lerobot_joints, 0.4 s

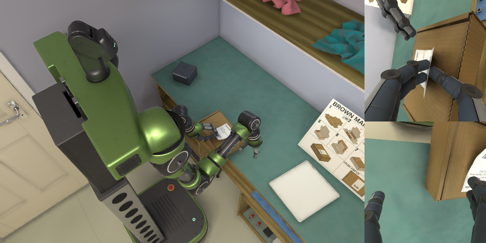R joints -8 7 101 -21 -105 -96, 505 -154 852, -1 34 -94, -14 93 34, 126, tips 0 -75 145, 12 73 147, -12 74 147. L joints -32 -19 118 11 -78 17, 429 -12 864, 76 -40 -51, -58 -6 -81, 0, tips 0 13 144, 12 -1 146, -12 -3 146. Torso joints 640. Base. Camera -48 -636 2121, 25 52 -82, 82 -57 -11
{"right_j1.pos": -7.7, "right_j2.pos": 7.0, "right_j3.pos": 101.4, "right_j4.pos": -20.7, "right_j5.pos": -105.1, "right_j6.pos": -95.8, "right_grip.pos": 100, "right_thumb_x.pos": 0.0, "right_thumb_y.pos": -75.0, "right_thumb_z.pos": 145.4, "right_index_x.pos": 11.5, "right_index_y.pos": 73.4, "right_index_z.pos": 146.9, "right_middle_x.pos": -11.5, "right_middle_y.pos": 73.8, "right_middle_z.pos": 146.8, "left_j1.pos": -32.3, "left_j2.pos": -18.8, "left_j3.pos": 118.4, "left_j4.pos": 10.8, "left_j5.pos": -77.9, "left_j6.pos": 16.7, "left_grip.pos": 0, "left_thumb_x.pos": 0.0, "left_thumb_y.pos": 12.9, "left_thumb_z.pos": 144.0, "left_index_x.pos": 11.5, "left_index_y.pos": -1.0, "left_index_z.pos": 145.6, "left_middle_x.pos": -11.5, "left_middle_y.pos": -2.9, "left_middle_z.pos": 145.6, "t1.pos": 640.4, "forward.pos": 0.0, "left.pos": 0.0, "turn_left.pos": 0.0}

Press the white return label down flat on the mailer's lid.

{"right_j1.pos": -9.7, "right_j2.pos": 7.3, "right_j3.pos": 100.7, "right_j4.pos": -20.8, "right_j5.pos": -105.5, "right_j6.pos": -93.8, "right_grip.pos": 100, "right_thumb_x.pos": 0.0, "right_thumb_y.pos": -74.4, "right_thumb_z.pos": 145.4, "right_index_x.pos": 11.5, "right_index_y.pos": 73.2, "right_index_z.pos": 146.7, "right_middle_x.pos": -11.5, "right_middle_y.pos": 73.8, "right_middle_z.pos": 147.1, "left_j1.pos": -32.2, "left_j2.pos": -18.7, "left_j3.pos": 118.3, "left_j4.pos": 10.9, "left_j5.pos": -77.9, "left_j6.pos": 16.6, "left_grip.pos": 0, "left_thumb_x.pos": 0.0, "left_thumb_y.pos": 9.9, "left_thumb_z.pos": 143.0, "left_index_x.pos": 11.5, "left_index_y.pos": 1.7, "left_index_z.pos": 144.5, "left_middle_x.pos": -11.5, "left_middle_y.pos": -0.3, "left_middle_z.pos": 144.7, "t1.pos": 640.4, "forward.pos": -0.1, "left.pos": 0.0, "turn_left.pos": 0.0}
